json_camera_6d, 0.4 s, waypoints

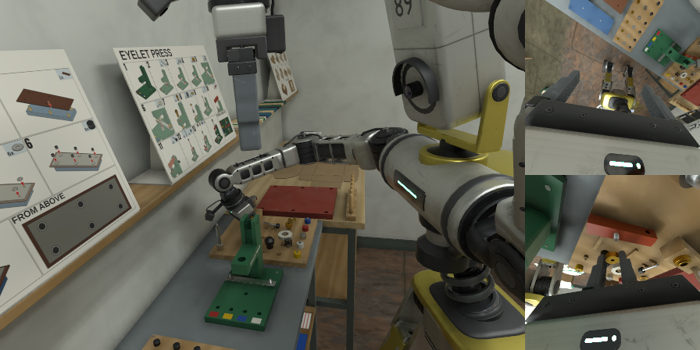R -26 181 1046, 45 79 41, -48 -17 86, 23. L -15 -58 387, 8 93 35, -4 -35 94, 110. Base. Camera 1429, -8 -93 -35
{"right": {"position": [-0.026, 0.181, 1.046], "rotation": [-0.755, 0.583, -0.300, -0.476, -0.173, 0.862], "gripper": 0.023}, "left": {"position": [-0.015, -0.058, 0.387], "rotation": [-0.996, 0.085, -0.009, -0.039, -0.350, 0.936], "gripper": 0.110}, "base": [0.000, 0.000, 0.000]}

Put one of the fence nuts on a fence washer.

{"right": {"position": [-0.074, 0.228, 0.953], "rotation": [-0.846, 0.514, 0.141, -0.036, -0.318, 0.947], "gripper": 0.001}, "left": {"position": [-0.015, -0.058, 0.387], "rotation": [-0.996, 0.085, -0.009, -0.039, -0.351, 0.936], "gripper": 0.110}, "base": [0.000, 0.000, 0.000]}
